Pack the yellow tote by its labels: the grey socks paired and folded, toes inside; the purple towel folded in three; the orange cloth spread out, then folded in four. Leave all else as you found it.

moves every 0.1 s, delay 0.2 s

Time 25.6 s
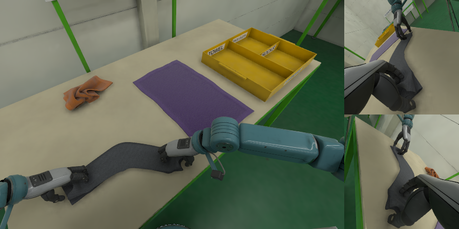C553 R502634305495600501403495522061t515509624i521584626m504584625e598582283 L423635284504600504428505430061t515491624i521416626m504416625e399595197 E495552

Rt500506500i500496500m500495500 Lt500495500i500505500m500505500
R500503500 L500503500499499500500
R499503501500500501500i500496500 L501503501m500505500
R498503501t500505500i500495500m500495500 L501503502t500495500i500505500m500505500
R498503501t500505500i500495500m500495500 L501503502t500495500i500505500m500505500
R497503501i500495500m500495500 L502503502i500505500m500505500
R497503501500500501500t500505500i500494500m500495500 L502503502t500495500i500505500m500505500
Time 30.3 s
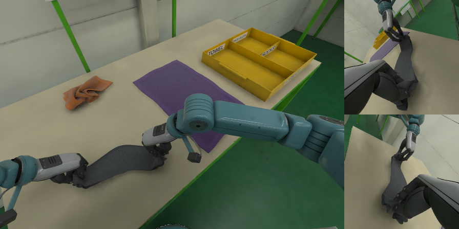C553 R487621307500600500401500512000t516532625i524547625m504547626e582579295 L430626290500600500426500432001t514467625i520451625m504451625e396598209 E495552

R462505502500487501500
R465512503500488500500
R473519502501491500500i499488495
R482521501501494500500
R490519500
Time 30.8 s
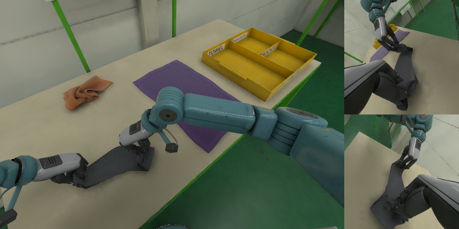C553 R470622308500600499400500493000t515532624i519549625m505547626e564578299 L431626290500600500426500432001t514467625i520451625m504451625e396598209 E495552

R494513500500499500500i498489495
R495507500t500513496i499497498m500501498
R496503500t500502499i500510501m499513501
R497501500t500494500i501517501m500519500
R497500499t500491500i500519500m500517500
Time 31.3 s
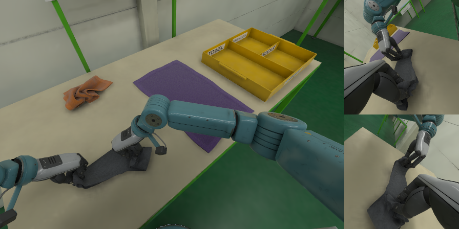C553 R464630308500600500401500487001t515532624i520549625m505547625e557580298 L431626290500600500426500432001t514467625i520451625m504451625e396598209 E495552

R495500499m500512499
R493500499i500506500
R488500499t500499500m500502500
R482500498
R477499497
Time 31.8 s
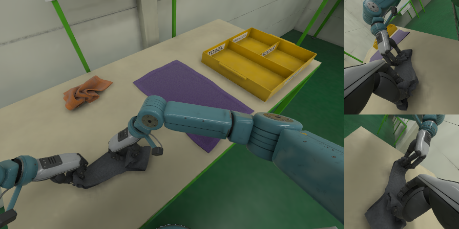C553 R461630308500600500401500487028t515525624i521569625m504568625e555580298 L431626290500600500426500432001t514467625i520451625m504451625e396598209 E495552

R476499496e478495499
R478496497e480489503
R481490498e484484506
R489479499e492477512
R497471499e501475514
